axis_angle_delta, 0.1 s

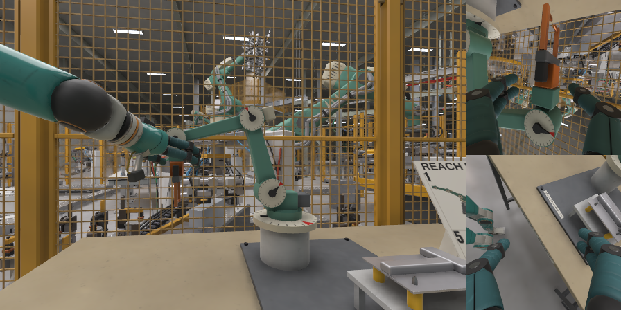R 366 -210 140, 25 60 -76, 96 -7 26, 109, tips 0 -64 145, 12 63 147, -12 63 147. L 615 326 267, 94 -2 -35, 1 100 -5, 81, tips 0 50 146, 12 -49 147, -12 -48 147. Base. Head 20 0. Camera 192 31 279, 94 34 0, 34 -94 0

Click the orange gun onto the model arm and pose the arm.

right position: 0.0 0.0 0.0; gripper: 11.0; thumb: 0.0 0.1 0.1; index: 0.0 0.0 0.0; middle: 0.0 0.0 -0.1
left position: 0.5 -0.6 -0.5; rotation: 0.22 0.30 -0.93 9.7; gripper: 8.4; thumb: 0.0 0.2 0.0; index: 0.0 -0.2 0.0; middle: 0.0 -0.2 0.0
base: 0.0 0.0 0.0
